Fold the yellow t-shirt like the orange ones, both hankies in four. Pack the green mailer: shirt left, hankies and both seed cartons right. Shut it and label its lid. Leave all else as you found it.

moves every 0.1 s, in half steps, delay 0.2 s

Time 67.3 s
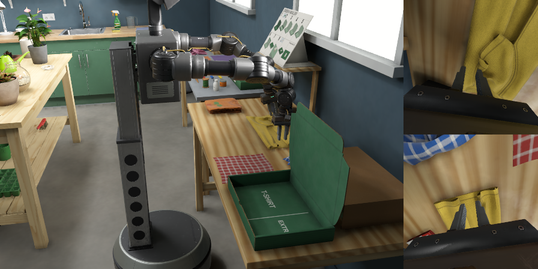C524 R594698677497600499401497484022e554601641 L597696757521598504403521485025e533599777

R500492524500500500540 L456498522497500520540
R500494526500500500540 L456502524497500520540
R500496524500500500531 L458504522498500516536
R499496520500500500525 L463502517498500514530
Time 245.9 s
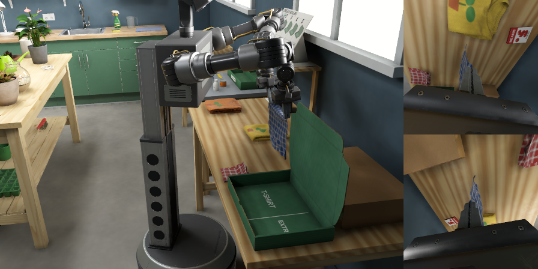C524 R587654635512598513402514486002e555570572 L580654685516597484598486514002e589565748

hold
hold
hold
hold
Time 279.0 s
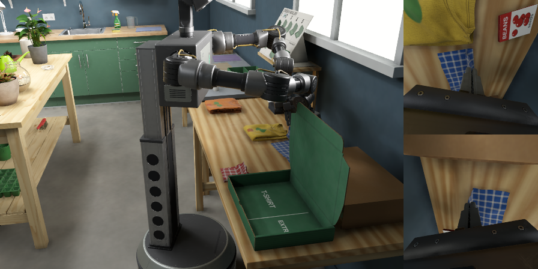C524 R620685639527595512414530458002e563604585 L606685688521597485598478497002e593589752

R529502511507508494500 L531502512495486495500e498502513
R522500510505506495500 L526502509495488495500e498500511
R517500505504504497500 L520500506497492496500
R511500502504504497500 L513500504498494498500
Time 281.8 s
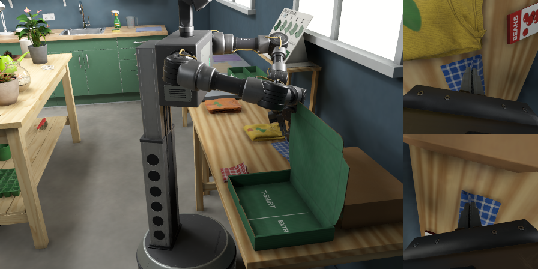C524 R609698636533594507426531441002e560611580 L598698686527596497595473482002e593596736

R474520491496490499500e496502491 L474518493508510500500
R472522493496488499500e496502493 L474522493508510500500
R474520495494488499500e494510491 L476522495508510500500
R476520495494490499500e495512495 L480520494506508501500
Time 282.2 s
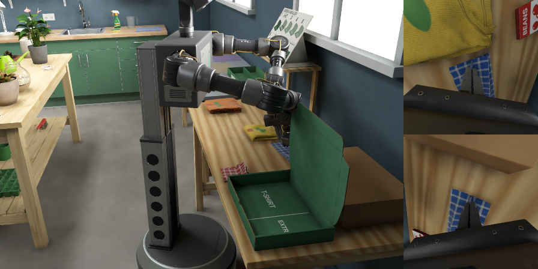C524 R604702635534594506431529434002e559612578 L592702685528596501593473475002e593599729

R481518496496492499500 L483516495506506501500
R485514497498494498500 L487512496504506501500
R491508498498494500500 L491508498
R494504499 L496504499502502500500
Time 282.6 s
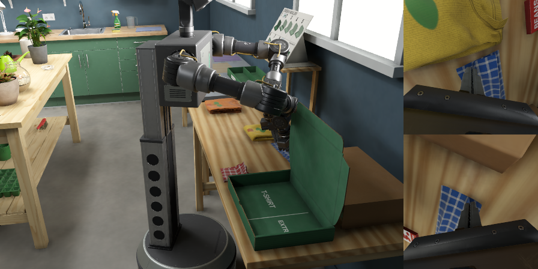C524 R600706634534594505435527429002e558614577 L589706684527596504592475469002e592602724

hold
hold
hold
hold
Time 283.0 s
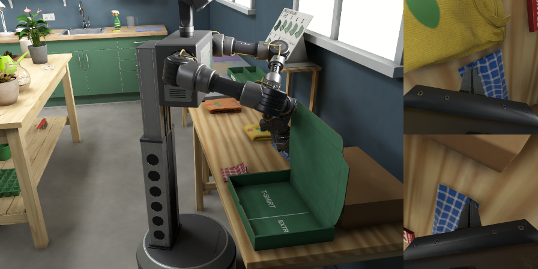C524 R599706634533594505436527428002e558614577 L588706684527596504591475468002e592603723

L496500501
R498500498 L492500500
R495500497 L489500498
R493500497500500500510 L487500498500500500510
R493500495500500500507 L486500501500500500507
R490500492500500500513 L486500503500500500513
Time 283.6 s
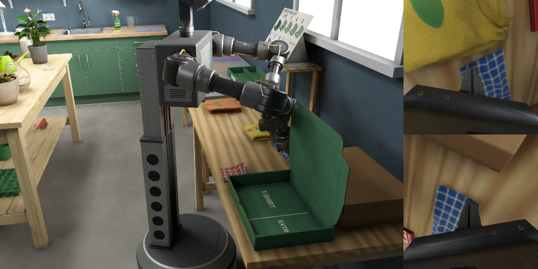C524 R598706633533594505436527428002e558614576 L586707683527596504591475468002e591603723

R488498490 L486498503
R488496492500500500515 L486498503500500500514
R490496492 L488498502
R490498492500500498504 L488498502500500500504
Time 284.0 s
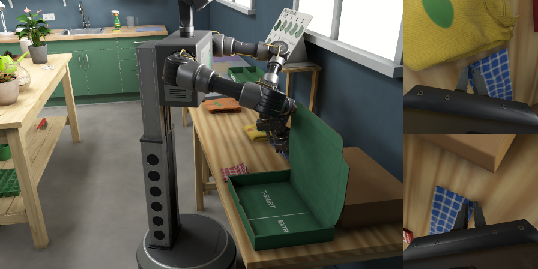C524 R596706632533594505436527428021e557614575 L584706684527596504591475468020e591603722

R491498494 L490498502
R493498495 L492498502
hold
hold
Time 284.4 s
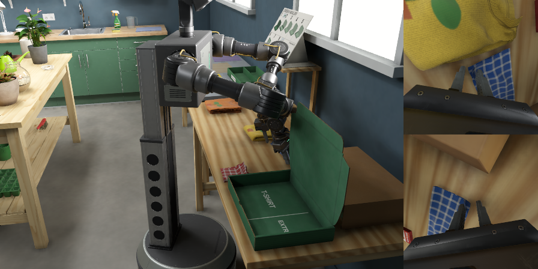C524 R594706630534594505436527428026e556614573 L582706684527596504591475468026e591604721

hold
R498492498 L498490500
R496480499 L496480501
R495468497 L493468504
R496462499498498502503 L493460507500500500503
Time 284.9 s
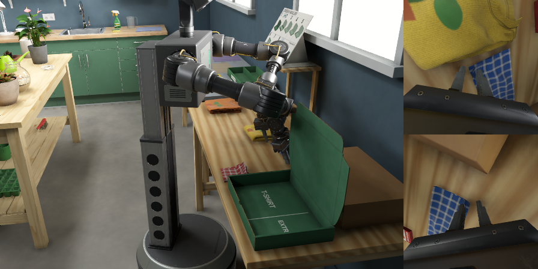C524 R594704630534594505436527428026e556613572 L581704684527596504591475468026e591602721

R501462506496490503500 L497458517496496503500
R507466515493480506506 L503460526493490506506e507462545
R511476522489472506500 L507466533491486508500e508464560
R516480527489466506503 L509468537491484508503
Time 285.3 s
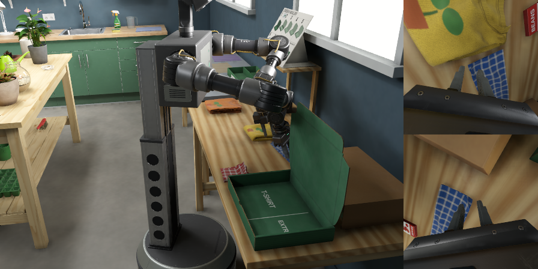C524 R594696631532595505441524423032e558607572 L580696687526597502593476471032e593595726

R516482527489466508500 L510472539489484508500
R516482527489466508503 L512472538489486508503
R516484529489466506500 L510474541490486510500
R516488529489466506504 L508474541489484508503
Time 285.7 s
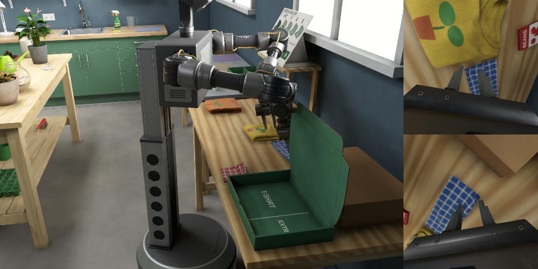C524 R597692636526597505460515410038e561602580 L582690695520598498597480483038e593590742

R517488533489464506500 L507476544491484508500
R520488537491464506504e515478552 L507478545491484508503
R523490544493464506500e517478562 L506480550492484510500
R526496550493464506505 L504482552491484508503
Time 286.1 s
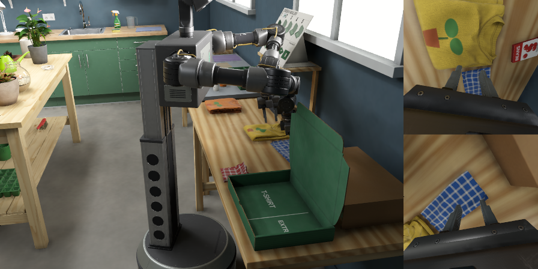C524 R601690643520598503484507402046e565598590 L584685704515599493599485495044e591587759

R527498554493464504500 L503484556493484507500
R527496554493466504500 L503484556493484507500e469486580
R522500547495470503500 L502488549493486507500
R518500537495474503504 L500490539495488507503
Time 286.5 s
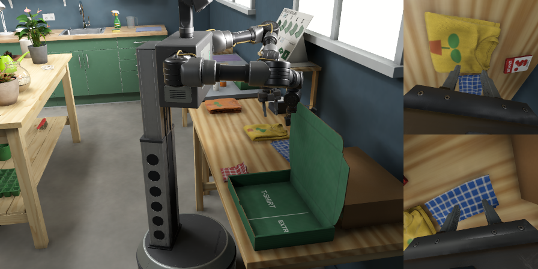C524 R606689652516599503506502400051e567596600 L585681714511599490599490506047e587586772

R513500526496480501500 L500492531497492505500
R512498520498486500500 L500494520498494502500
L500496510
hold
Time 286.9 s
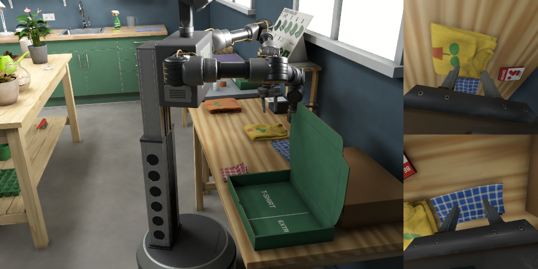C524 R609689660514599502523499403055e568595612 L585680722507599487599494514050e582584785

R500500498 L500500500
hold
hold
R500506502498500502500
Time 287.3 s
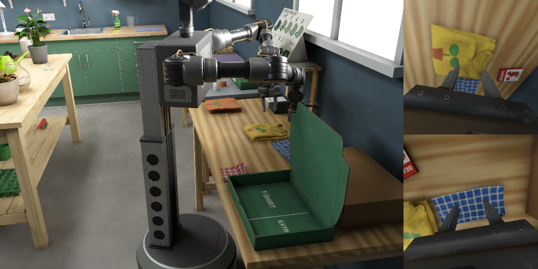C524 R610689660514599502525499403055e568595614 L585679723507599487599494515050e581584786

R499512504499500504500
R499520506499500506500
R499526506499502506500
R500534508500502508500
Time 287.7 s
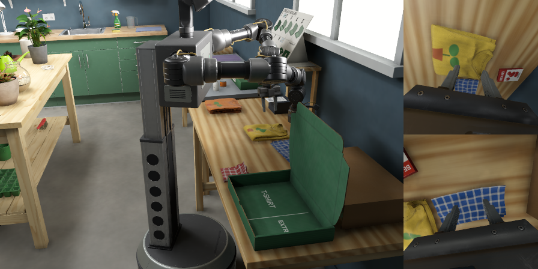C524 R610692661511599502525499403055e567597617 L585679723508599487599494515050e581584786

R500538510498500511500
R498542511498502513500
R498540511498502511500
R499536506500500508500
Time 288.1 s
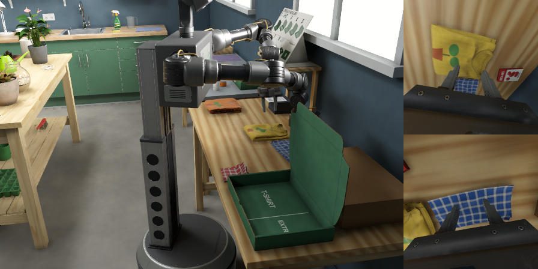C524 R610699663504600501524500403055e566604625 L585679723508599487599494515050e581584786

R501530504499500504500
R500522500
R500516500
hold
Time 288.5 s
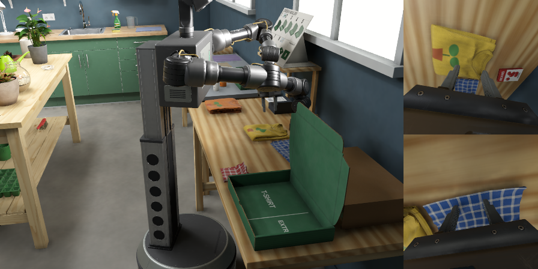C524 R610706664499600500523500403055e564610633 L585679723508599487599494515050e581584786

R500502500
hold
hold
R500502500
R500506500
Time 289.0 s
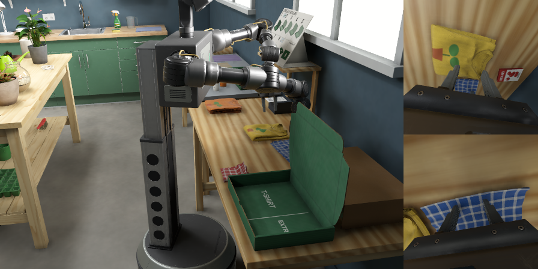C524 R610707664500600500523500403055e564611633 L585679723507599487599494515050e581584786

R500510500
R500512500
R498510500
R500508500
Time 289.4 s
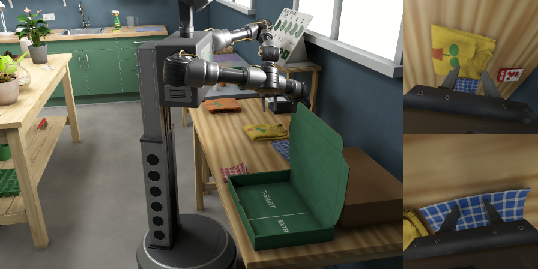C524 R610709664500600500523500403055e563612634 L585679723507599487599494515050e581584786

hold
hold
hold
R500506500500500500492
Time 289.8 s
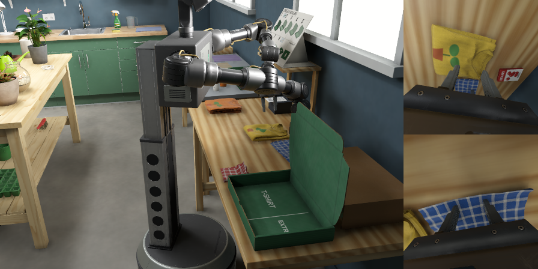C524 R610709664500600500523500403055e563612634 L585679723508599487599494515050e581584786

hold
hold
hold
R500506498500500500495
hold
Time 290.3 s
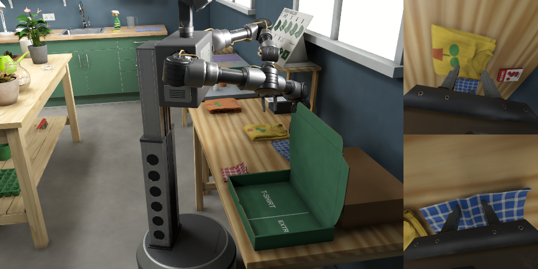C524 R610709664500600500523500403047e563612634 L585679723508599487599494515050e581584786

hold
R500506498500500500494
hold
hold
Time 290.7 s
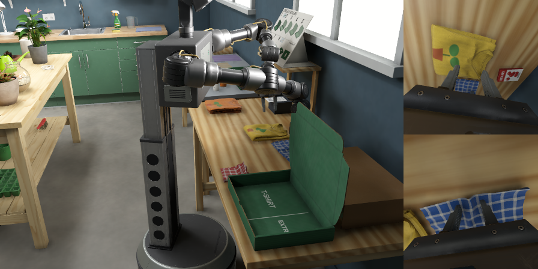C524 R610709664500600500523500403037e563612634 L585679723508599487599494515050e581584786

hold
R500506498500500500494
hold
hold
hold
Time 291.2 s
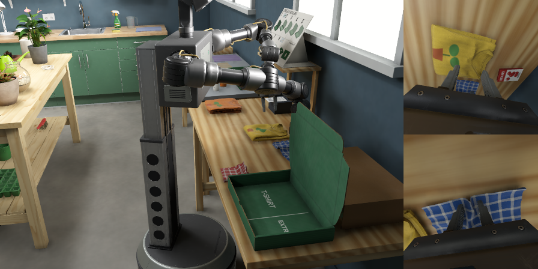C524 R610709664500600500523500403031e563612634 L585679723508599487599494515050e581584786

R498506498500500500495
hold
hold
hold
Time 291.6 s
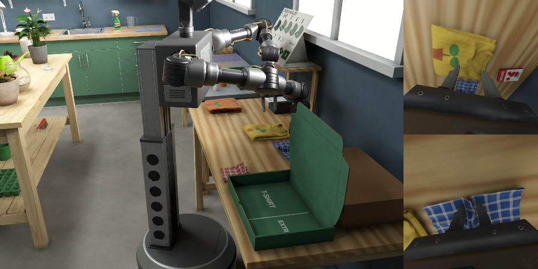C524 R610709664500600500523500403027e563612633 L585679723508599487599494515050e581584786

R500506498500500502494
hold
hold
hold
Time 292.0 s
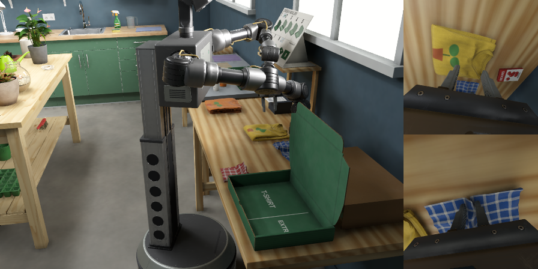C524 R610709664500600500523500403021e563612634 L585679723508599487599494515050e581584786

R500506500500500500494
hold
hold
hold
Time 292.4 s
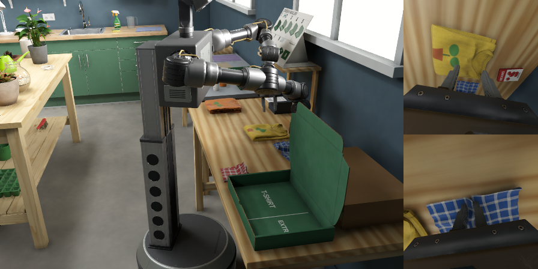C524 R610709664500600500523500403016e563612634 L585679723508599487599494515050e581584786

R500506498500500500494
hold
hold
hold
R500506498500500500494
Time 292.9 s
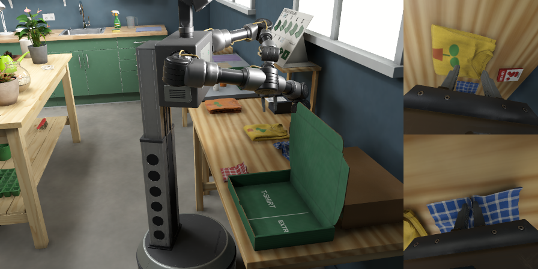C524 R610709664500600500523500403012e563612634 L585679723508599487599494515050e581584786

R500506498500500500494
hold
hold
hold
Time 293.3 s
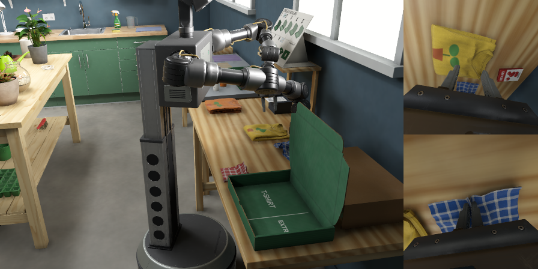C524 R610709664500600500523500403006e563612634 L585679723508599487599494515050e581584786

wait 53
R498500498
R498492498
R498482498500500500490
R498472498
R494462499
R490454500500502500500
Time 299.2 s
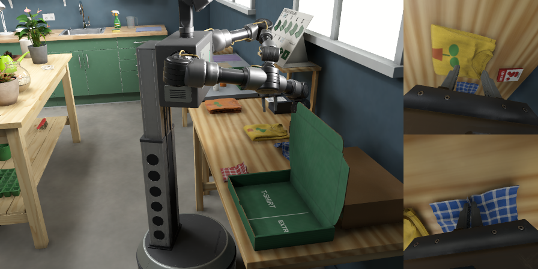C524 R610707664500600500523500403003e564609631 L585679723507599487599494515050e581584786

R484454501
R480456500500502500500
R478458500
R476458501500504502500
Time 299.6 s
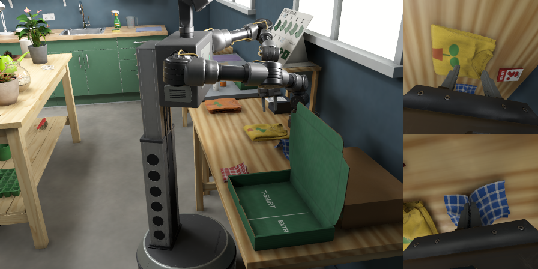C524 R607698664501600500522500403003e566602625 L585679723507599487599494515050e581584786

R472460504
R468464504500504502500
R467466507500504500500
R463470508e501468484
